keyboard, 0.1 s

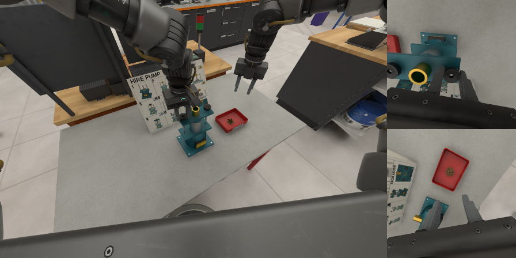R 218 349 485, -1 100 0, 93 1 -36, 44. L -42 376 351, 0 100 0, -93 0 -36, 30. Base. Head -6 53. Camera 606, 0 79 61, 100 0 0

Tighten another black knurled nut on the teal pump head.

L> z15
